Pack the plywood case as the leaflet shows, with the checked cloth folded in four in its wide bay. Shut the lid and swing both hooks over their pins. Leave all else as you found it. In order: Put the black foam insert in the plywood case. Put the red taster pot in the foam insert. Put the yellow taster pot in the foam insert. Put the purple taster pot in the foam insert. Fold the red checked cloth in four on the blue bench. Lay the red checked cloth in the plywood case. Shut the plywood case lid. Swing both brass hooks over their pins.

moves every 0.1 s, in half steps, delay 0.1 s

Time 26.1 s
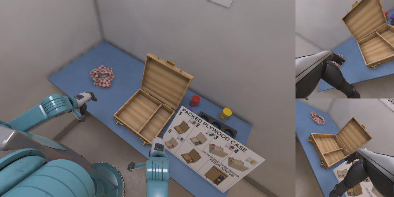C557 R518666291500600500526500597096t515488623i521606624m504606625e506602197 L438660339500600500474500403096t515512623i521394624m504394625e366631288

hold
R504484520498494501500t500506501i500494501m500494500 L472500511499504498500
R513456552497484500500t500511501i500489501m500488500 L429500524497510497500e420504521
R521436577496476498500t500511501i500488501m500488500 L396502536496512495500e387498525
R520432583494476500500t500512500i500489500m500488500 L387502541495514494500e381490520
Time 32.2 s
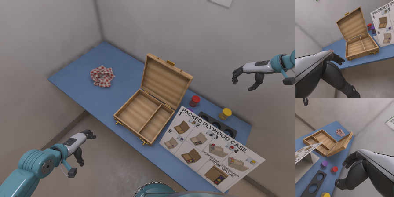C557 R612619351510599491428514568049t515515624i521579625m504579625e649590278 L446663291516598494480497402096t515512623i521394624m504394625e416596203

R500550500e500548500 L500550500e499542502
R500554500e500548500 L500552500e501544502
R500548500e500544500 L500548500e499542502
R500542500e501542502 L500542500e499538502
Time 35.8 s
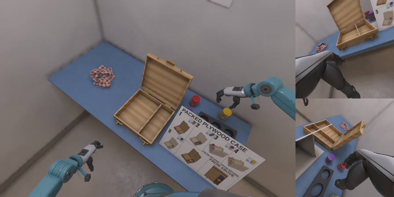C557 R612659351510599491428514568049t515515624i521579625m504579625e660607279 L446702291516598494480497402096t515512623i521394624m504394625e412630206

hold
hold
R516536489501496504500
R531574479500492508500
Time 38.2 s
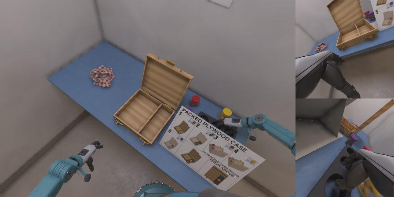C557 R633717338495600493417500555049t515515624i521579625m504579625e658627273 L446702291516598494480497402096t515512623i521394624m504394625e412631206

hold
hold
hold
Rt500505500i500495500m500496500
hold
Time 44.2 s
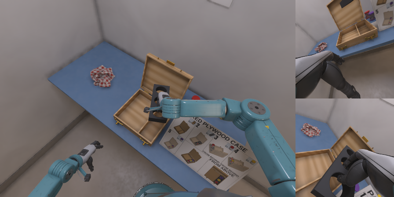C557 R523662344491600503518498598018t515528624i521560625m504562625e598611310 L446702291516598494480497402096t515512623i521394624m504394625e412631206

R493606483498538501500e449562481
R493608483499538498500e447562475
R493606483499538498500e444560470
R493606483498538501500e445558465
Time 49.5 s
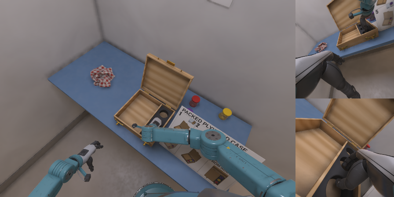C557 R521713339494599508562498579045t515517624i521576625m504577625e573641293 L446702291516598494480497402096t515512623i521394624m504394625e412631206

R500472500
hold
hold
hold
R500468500t500494500i500506500m500506500
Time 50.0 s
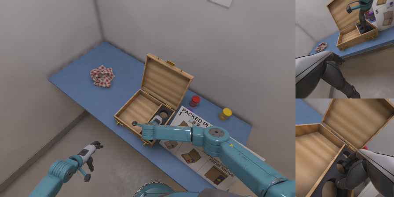C557 R521708339494600508562498579045t515517624i521576625m504577625e576639295 L446702291516598494480497402096t515512623i521394624m504394625e412631206

R501434502500498500500t500488500i500512500m500512500
R503418503500492500500t500484500i500516500m500516500
R509420504502484499500t500485500i500515500m500514500
R513422503502474499500i500509500
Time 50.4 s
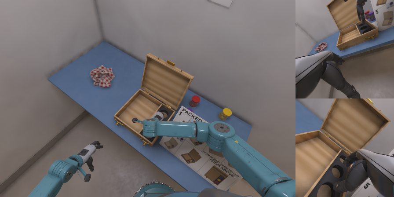C557 R522695339493599508559498581072t515504624i521591625m504591625e579635299 L446702291516598494480497402096t515512623i521394624m504394625e412631206

R518424503504466499500
R518424505504462501500e564458528
R518424505504462501500e563454524
R518424505504462501500e562454520
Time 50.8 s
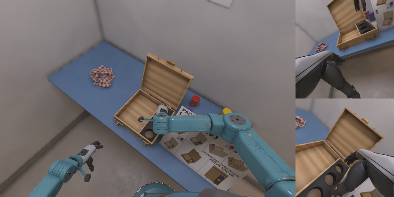C557 R525678340491599509537495593085t515497624i521597625m504596625e591628305 L446702291517598494480497402096t515512623i521394624m504394625e412631206

R518424505504464501500e560454514
R522426504502464499500
R526424505504464501500
R535418505506474500500
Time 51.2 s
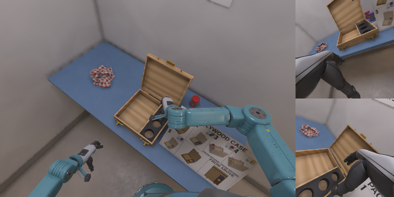C557 R529662341488599509511492599085t515497624i521597625m504596625e604618308 L446702291516598494480497402096t515512623i521394624m504394625e412630206

R543412505506484500500
R551410503506492500500e559446496
R557408503508494500500e556448491
R561408502508496498500e558452486
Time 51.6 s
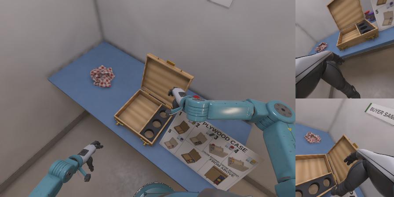C557 R539644342486598513500486599085t515497624i521597625m504596625e617609308 L446702291517598494480497402096t515512623i521394624m504394625e412631206

R564414505508496498500
R572440513
R580472526503498497500
R576518535499500496500
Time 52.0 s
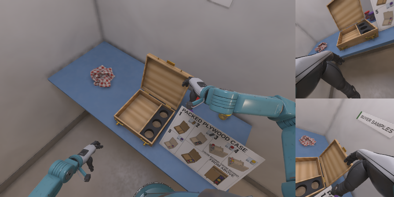C557 R553628344487597518497482598085t515497624i521597625m504596625e630601304 L446702291517598494480497402096t515512623i521394624m504394625e412631206

R569556541495502497500
R564576544495504497500
R562580543495504495500e534524474
R561582541495502495500e530520475
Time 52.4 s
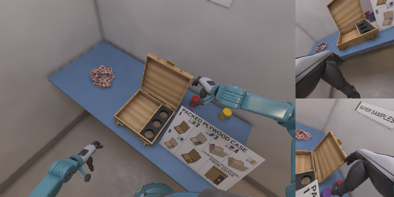C557 R568640353490598515498484599085t515497624i521597625m504596625e642605297 L446702291516598494480497402096t515512623i521394624m504394625e412631206

R562580543495502497500
R562580543495504497500
R562580543495504495500
R560580544495502495500
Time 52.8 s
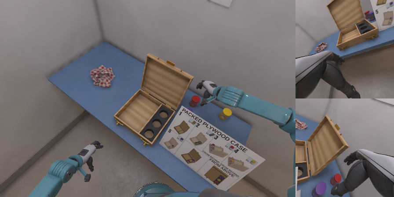C557 R581657362493599511499489599085t515497624i521597625m504596625e647610293 L446702291516598494480497402096t515512623i521394624m504394625e412631206

R558580544495502497500
R551582548493504498500
R540582555493502496500e470522519
R524584564493500496500e451524532
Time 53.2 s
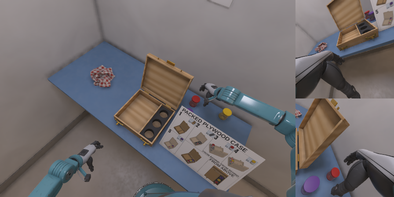C557 R593674371495600506501494600085t515497624i521597625m504596625e646615292 L446702291516598494480497402096t515512623i521394624m504394625e412631206

R513582569493500496500e432528540
R504578567493500496500
R501572564493500496500
R500552544495500497500
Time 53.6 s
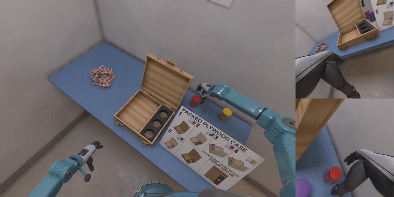C557 R596691385499600499500501600085t515497624i521597625m504596625e633621299 L446702291516598494480497402096t515512623i521394624m504394625e412631206

R497522519
R497502505
hold
R498500501
